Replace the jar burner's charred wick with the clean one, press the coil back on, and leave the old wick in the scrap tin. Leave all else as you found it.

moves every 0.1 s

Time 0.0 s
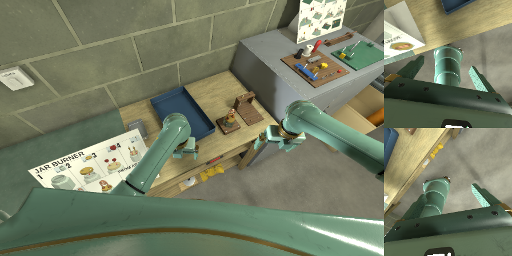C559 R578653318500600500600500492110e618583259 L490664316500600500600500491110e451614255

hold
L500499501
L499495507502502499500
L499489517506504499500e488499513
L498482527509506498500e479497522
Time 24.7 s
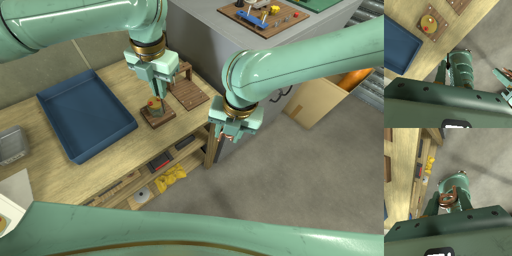C559 R525606305500600500595500468040e594526300 L480589330500600500591500459011e411541309

B473535446
L500499499 B475532450
B478529456
B481525461
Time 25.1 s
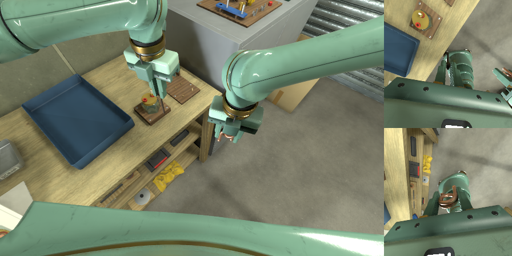C559 R525606305500600500595500468040e593526297 L480589330500600500591500459011e410541310

B484520468
B487516475
B491511482
B495506490
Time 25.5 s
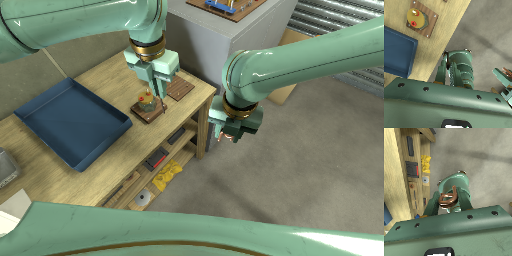C559 R525606305500600500595500468040e593526298 L480589330500600500591500459011e411541310

hold
hold
hold
hold
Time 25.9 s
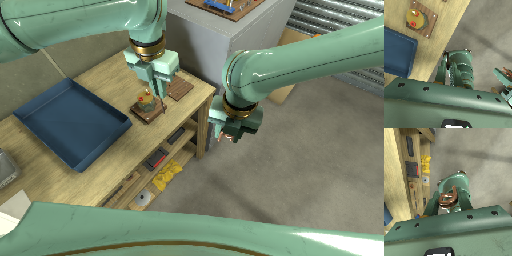C559 R525606305500600500595500468040e593526297 L480589330500600500591500459011e410540310

L493500498500502500500
L485500496500505499500
L476500494499509498500
L467500492498513498500
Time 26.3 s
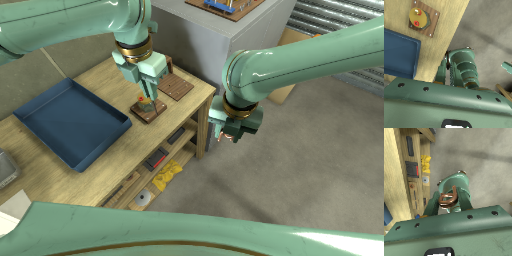C559 R525606305500600500595500468040e593526297 L472589328502600499586498450011e404542307

L460501490498515498500
L455501489499516498500
L454501488499517497500
L454500488498518497500
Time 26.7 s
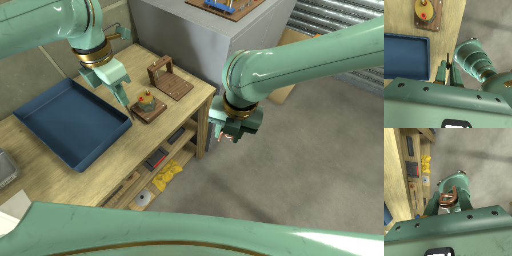C559 R525606305500600500595500468040e593526297 L453590324506600497571493430011e388544295

L454501489498517498500
L454501489499517498500
L454501489499517497500
L454500489499517497500
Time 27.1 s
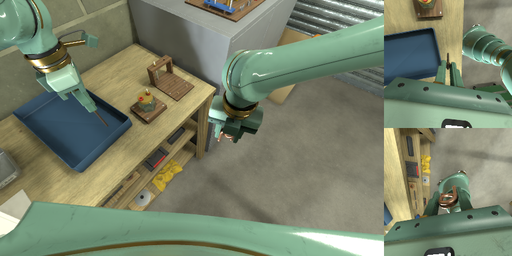C559 R525606305500600500595500468040e593526297 L435590320509599494553490416011e374545278

L454500488499517496500
L454501488499517496500
L454501489500517497500
L454500489500518496500
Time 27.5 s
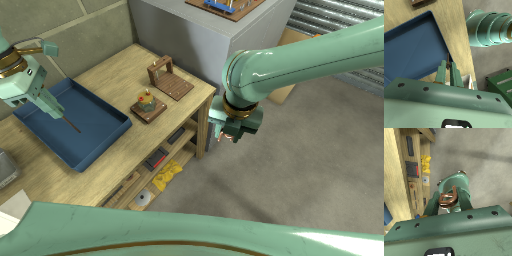C559 R525606305500600500595500468040e593526297 L415591315513599490529486405011e367541262

L454500489500518496500
L454501489501517496500
L454501489501517496500
L455501489501517496500
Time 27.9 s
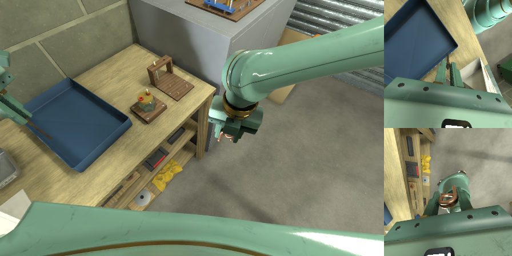C559 R525606305500600500595500468040e593526297 L393591311517598486500486401011e363536249

L455503488501517496500
L455505487501517496500
L456508486501517496500
L456510485501517495500
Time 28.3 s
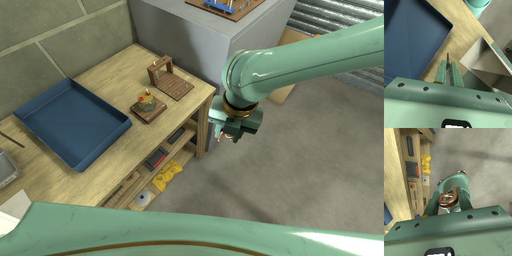C559 R525606305500600500595500468040e593526297 L373594305520596483474488404011e363533243

L457510485502517495500
L457511485502517495500
L457511485502516495500
L457512485502516495500
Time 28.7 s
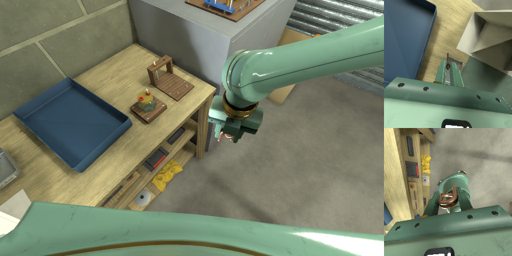C559 R525606305500600500595500468040e593526297 L354599299525595480451494413011e363533241

L458517484502516496500
L461522484502514496500
L470527485502510497500
L479529487501506499500
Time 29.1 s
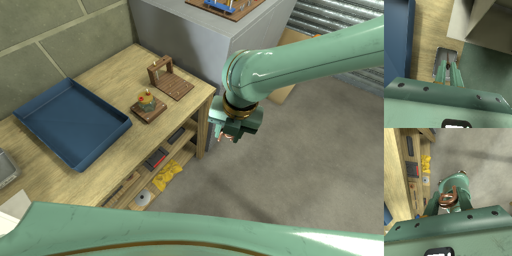C559 R525606305500600500595500468040e593526297 L339609292527594478436500423011e363536246

L488524491
L495516495
L498508498500501501500
hold
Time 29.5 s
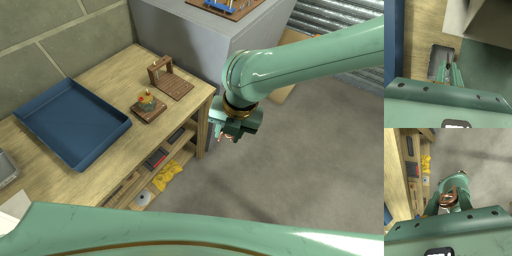C559 R525606305500600500595500468040e593526297 L337615290526594477434500424011e363538248

L500500500
hold
hold
L507503501
L512508503
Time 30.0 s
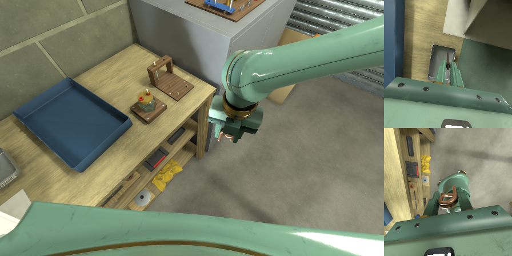C559 R525606305500600500595500468040e593526297 L338617291525594477434499424011e363538248

L511516503501500499500
L508523503
L501524504502500502500
L495521506503500504500
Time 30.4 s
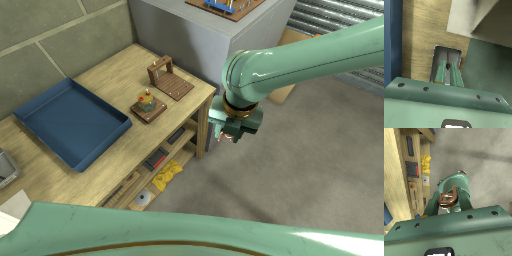C559 R525606305500600500595500468040e593526297 L340626292525595479435500424011e364541250

L491516508504500505500
L490516509505500507500
L489517509506500507500
L489514509507500507500
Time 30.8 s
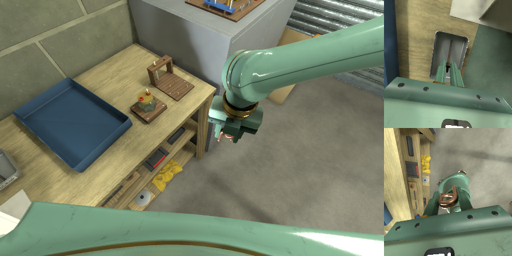C559 R525606305500600500595500468040e593526297 L336632296517598487435501424011e364543252

L490514508506500508500
L491514507506500508500
L492516506507500508500
L493517505507500507500
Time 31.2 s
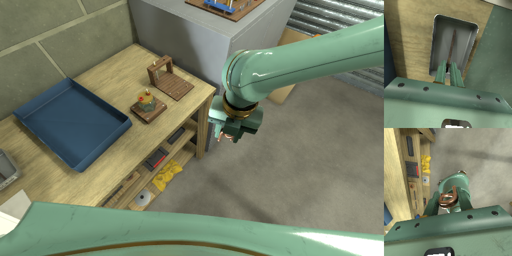C559 R525606305500600500595500468040e593526297 L332639299506600496435500424011e364544252

L495514504505500506500
L497510502503500505500
L499505501502500503500
hold
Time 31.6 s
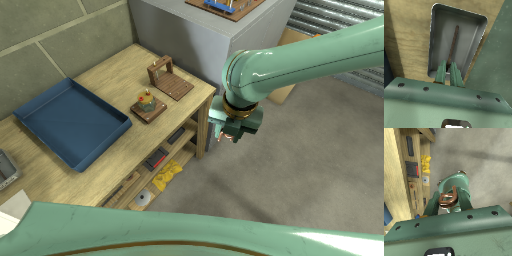C559 R525606305500600500595500468040e593526297 L331643300500600500435500424011e364545252

hold
L500499500500500500514
L500500500500501500512
L500500500
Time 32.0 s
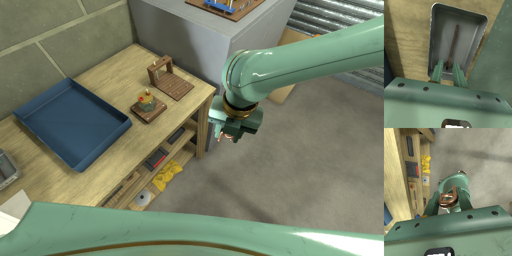C559 R525606305500600500595500468040e593526297 L331643301500600500434500425023e364545252

hold
L500498499
L500491500
L500482500
